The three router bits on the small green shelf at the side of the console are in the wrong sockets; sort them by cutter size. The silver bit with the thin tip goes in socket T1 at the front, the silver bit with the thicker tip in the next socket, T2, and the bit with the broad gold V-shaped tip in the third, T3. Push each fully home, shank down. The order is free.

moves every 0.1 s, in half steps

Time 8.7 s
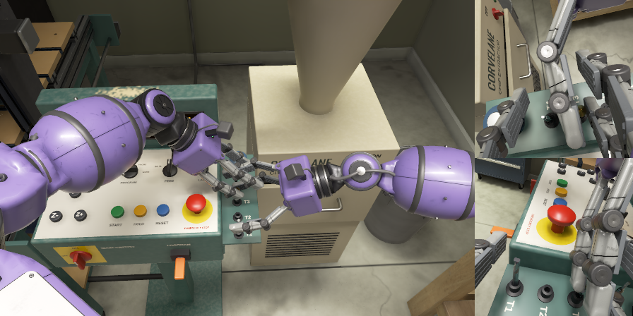C551 R500650345407537497496499600099e634614316 L504650363566575502504500400059e430578289

R501500504 L500500494502500500500
R501494511498500500500 L499494487
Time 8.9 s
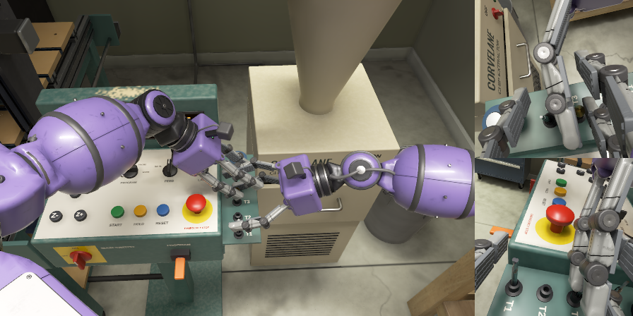C551 R500650346407538496496500600097e634614316 L504650362565576503504500400056e429578288

R500478510 L500478490
R500460506 L501462494
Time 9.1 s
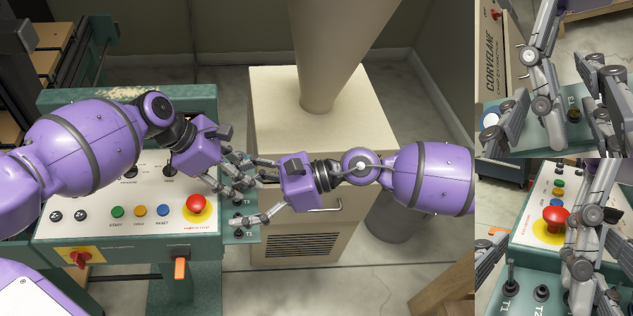C551 R500648347407538496496500600097e634613316 L504648361566575503504500400056e428578286

R501452496 L500454494
R501454486e506454501 L501454488
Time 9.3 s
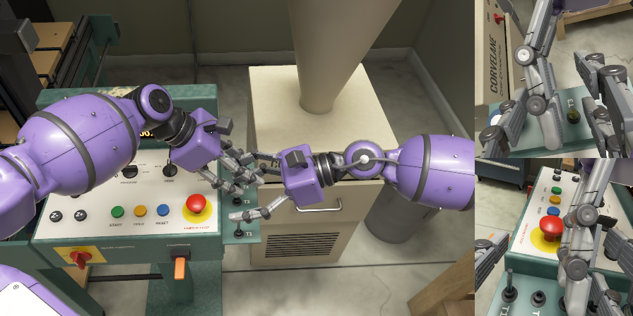C551 R500645347407538497496500600097e634609316 L504644361565576503504501400056e428578285

R500468467 L501466471
R502482451 L502484453498500500500
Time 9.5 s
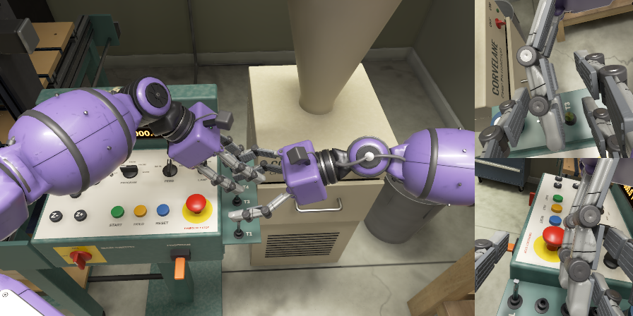C551 R500639344407538497496500600097e635604316 L504639358565576503504501400056e426577282

R502494435 L503494439
R503498431 L504498435
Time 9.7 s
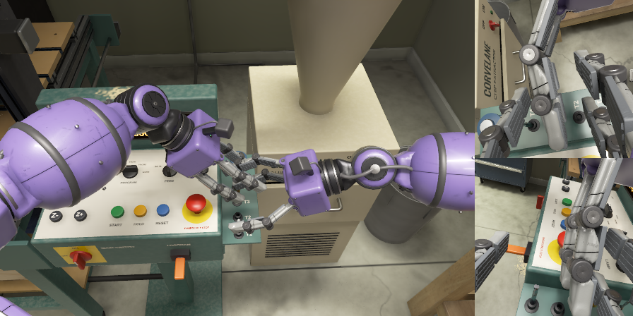C551 R500638337407538497496500600097e637599316 L504638351565576503504500400056e423579277

R503508439 L502508443
R503518455 L502518457
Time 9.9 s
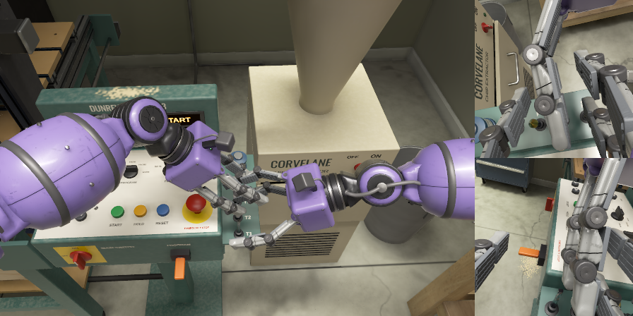C551 R501639330407538497497500600097e638595315 L505639345566575503504500400056e421580272

R500530475 L501530478
R500538492 L500538494
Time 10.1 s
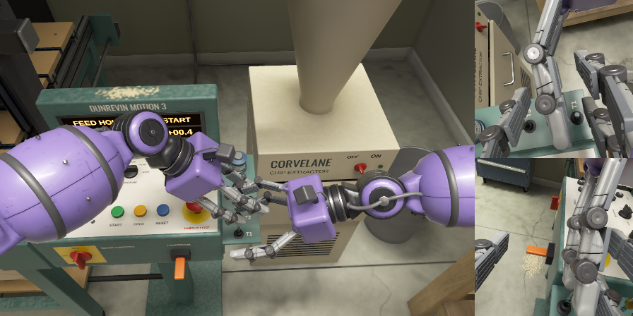C551 R501642327407538497497499600097e638595315 L505642342566575503504500400056e420581270

R500542500 L498542500
R500538500 L500538502
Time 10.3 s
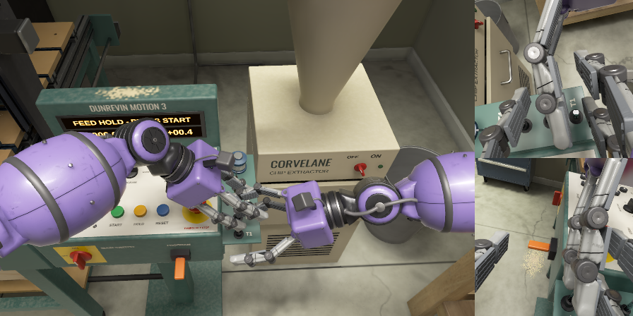C551 R501646327407537497496500600097e638599315 L505646342566575503504500400056e420581271

R500530494 L500528506
R500520490 L500518510
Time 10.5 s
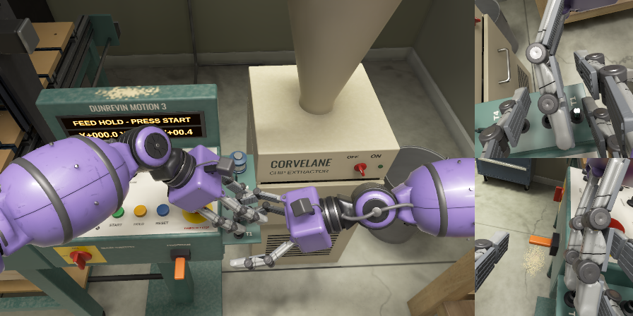C551 R501650326407537497496500600097e638602315 L505650342566575502504500400056e421581272

R500512484496498499500 L499508514504500501500
R497506481494498499500 L498502516506500501500
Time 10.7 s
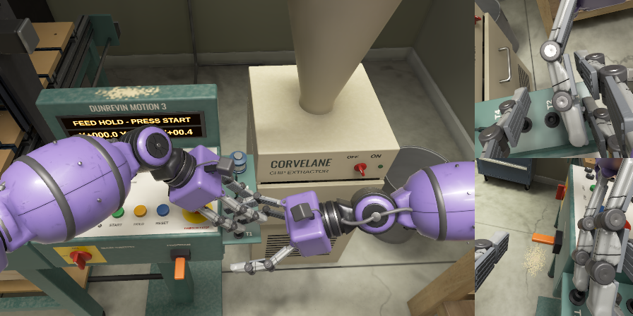C551 R501651325407537496496500600097e638602315 L505651343566575503504500400057e421580273

R497504479494496499500 L498498516508500500500
R496504476 L498498518
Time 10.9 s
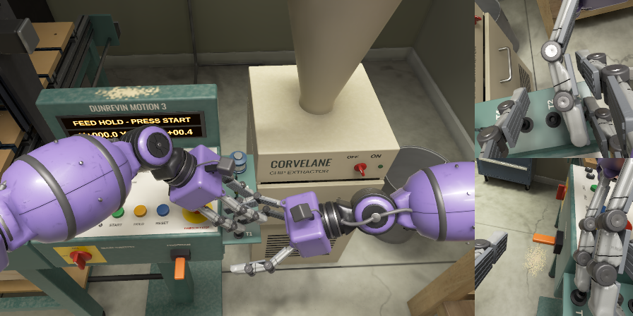C551 R501651325407537496496501600100e637602315 L505651344566575503503501400059e421580273

R498504477494496499500 L498498518508498500500
R498504477 L498498518
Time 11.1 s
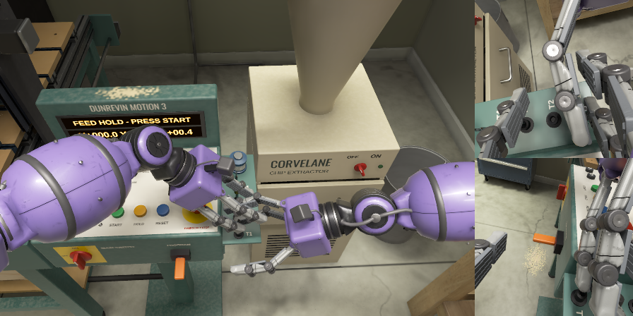C551 R501651325407538496496500600100e637602316 L505651344566575503504501400060e421580273

R498504477492496498506 L498498518508498500506
L498498518508500500500
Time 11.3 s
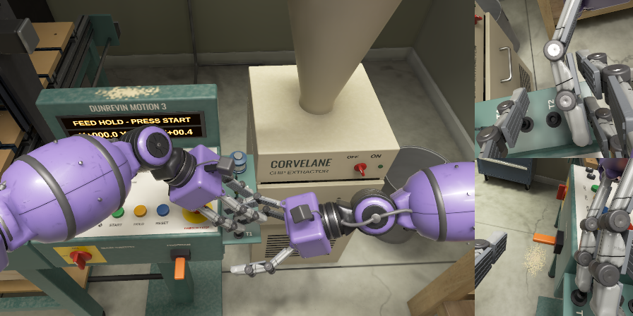C551 R501651325407538496496500600100e637602316 L505651344566575503504500400060e421580274

hold
hold
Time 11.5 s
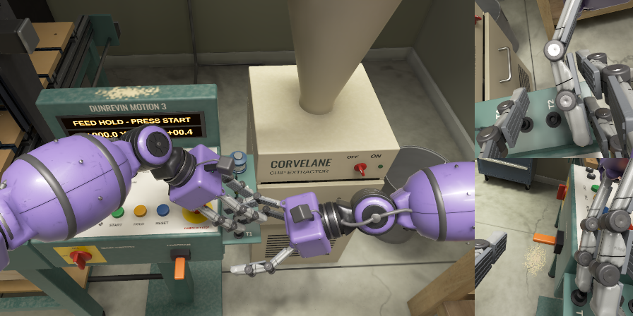C551 R501651325407538496496500600100e637602316 L505651344566575502504500400059e421580274

hold
hold
hold
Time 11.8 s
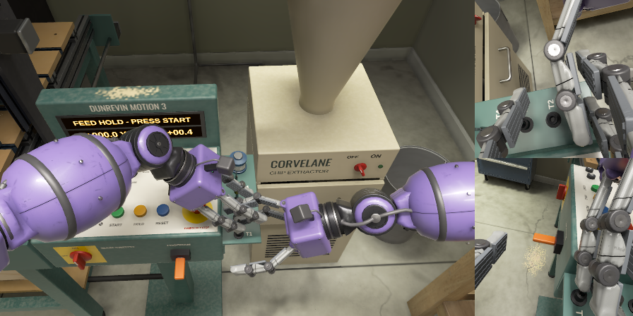C551 R501651325407538496496500600100e637602316 L505651344566575502504500400059e421580274

R498498477 L498490518
R498490477 L498482518
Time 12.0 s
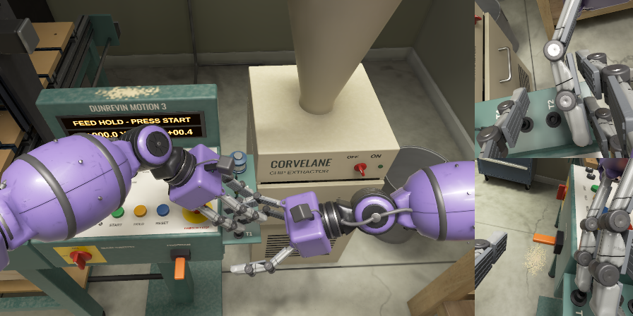C551 R501651325407538496496500600100e637601316 L505650344566575502504500400059e421580274

R498478477 L498472518
R497472479 L498466518
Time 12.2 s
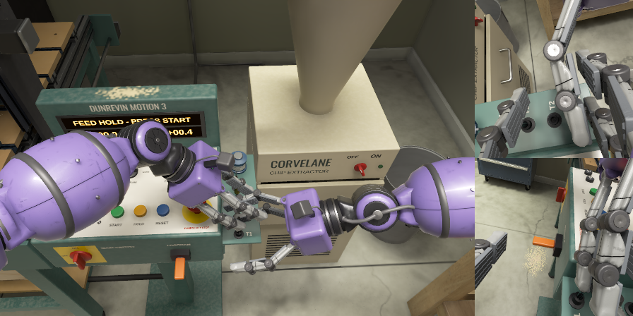C551 R501649325408538496496500600100e637599316 L505648344566575502504500400059e421581273

R498474485 L498466524
R498480493 L498472534
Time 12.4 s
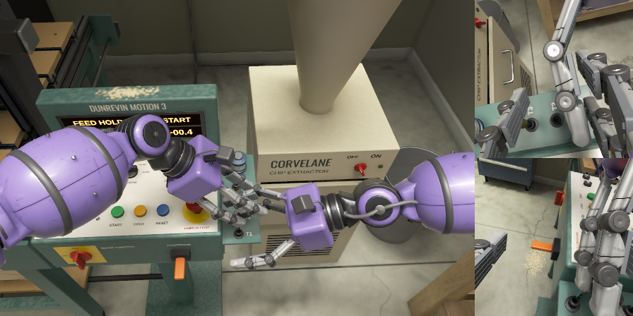C551 R501645326408538496496500600100e637597316 L505644345566575502504500400059e421581273

R497490505 L497484547
R497500514 L497492555
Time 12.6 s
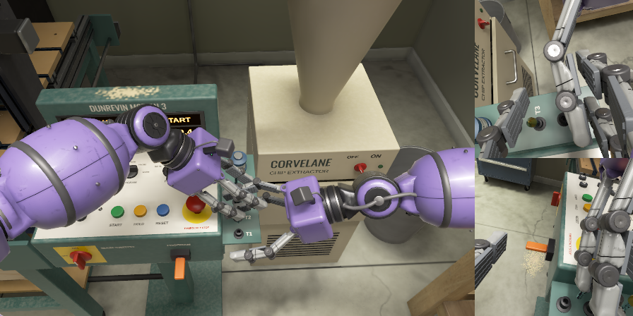C551 R501644329408538496496500600100e638598315 L505643348566575502504499400059e422580275

R495506513 L497498555
R496510509 L498502549
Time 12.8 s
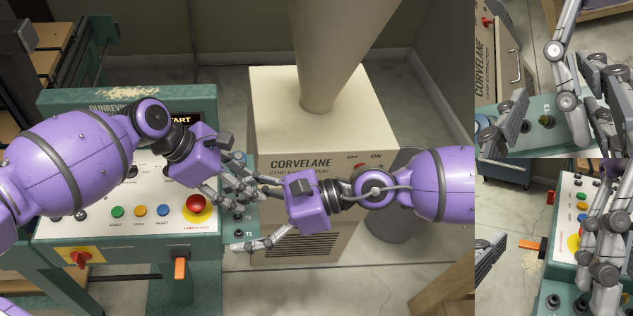C551 R500644333408538496496500600100e637601316 L504644352566575502504499400059e424579278

R497514497 L497506536
R495516486 L498508526
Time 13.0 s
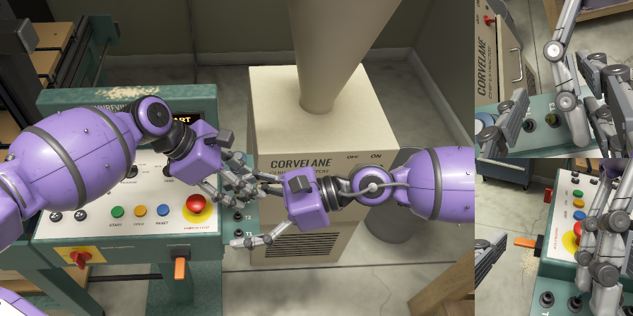C551 R500646335408538496496500600100e637604316 L504645354566575502504500400059e425578280

R495514480 L497506520
R497510479 L498502518
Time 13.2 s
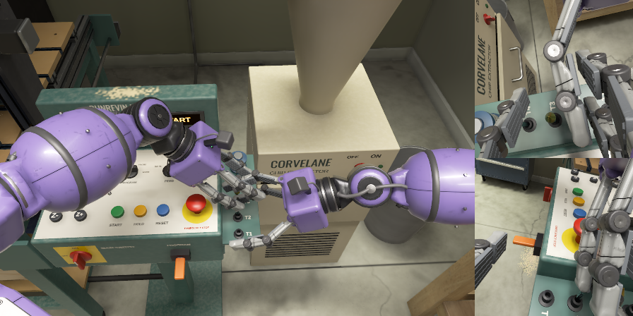C551 R500647335408538496496500600100e637605316 L504646354566575502504500400059e425578281

hold
hold
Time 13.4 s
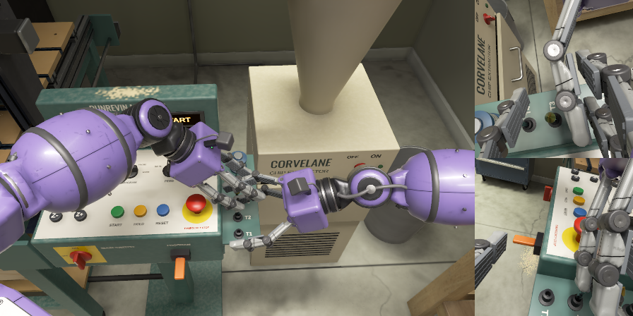C551 R500647335408538496496500600100e637606315 L504647354566575502504500400059e425578281

hold
L499496518
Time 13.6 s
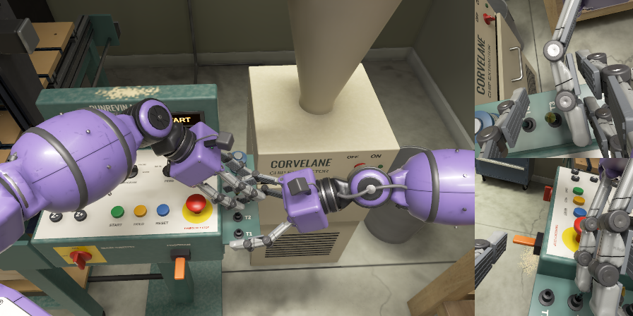C551 R500647335408538496496500600100e637606315 L504647354566575502504500400059e425578281

R498506477 L499498518
R498510477 L498502518
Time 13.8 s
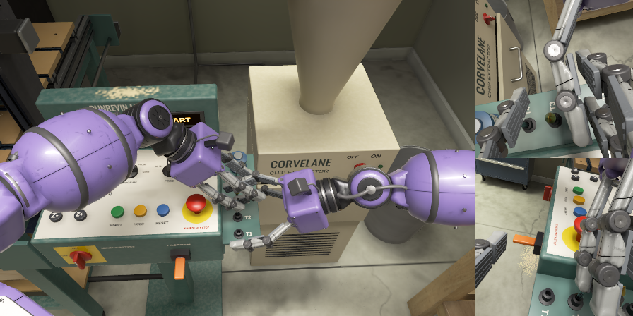C551 R500648335408538496496500600100e637606315 L505647354566575502504500400059e425578281

R496514476 L498506518
R495516478 L498510518
